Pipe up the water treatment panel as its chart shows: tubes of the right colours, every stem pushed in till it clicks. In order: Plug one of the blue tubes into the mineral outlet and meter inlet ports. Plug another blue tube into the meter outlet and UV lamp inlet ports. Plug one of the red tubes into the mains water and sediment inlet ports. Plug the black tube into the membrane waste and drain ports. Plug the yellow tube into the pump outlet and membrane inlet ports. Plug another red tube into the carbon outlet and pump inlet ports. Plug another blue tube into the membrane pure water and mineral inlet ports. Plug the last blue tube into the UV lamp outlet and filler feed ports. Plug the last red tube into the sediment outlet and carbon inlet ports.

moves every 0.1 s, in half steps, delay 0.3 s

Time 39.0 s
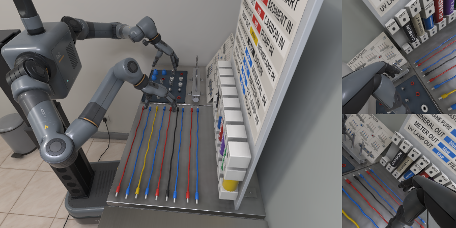C542 R483644425500600500600500505096t517487622i529606623m506607625r482607621e410626352 L487640503488599502401488501096t517513622i529394623m506393625r482393621e413616570

R500500500 L481508515499496494500e469518509
L483506511500496496500e475512508
L488504506500498496500e482510505
L493502504
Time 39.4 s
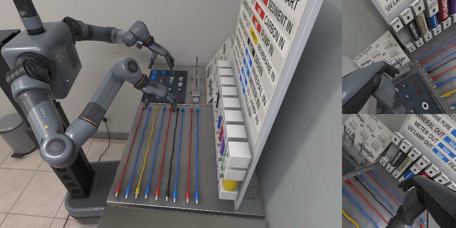C542 R483644425500600500600500505096t517487622i529606623m506607625r482607621e410626352 L482643507497600500400497497096t517513622i529394623m506393625r482393621e403624573

hold
hold
hold
B500500498
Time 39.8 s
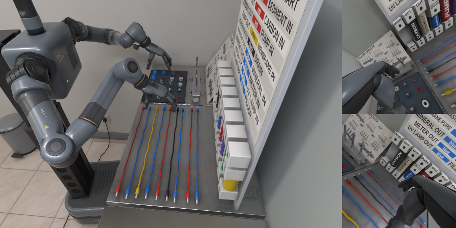C542 R484644425500600500600500505096t517487622i529606623m506607625r482607621e411627352 L479644509500600500400500495096t517513622i529394623m506393625r482393621e399626575

B500500493
B500500486
B500500478
B500500472
R498500496 B500500466
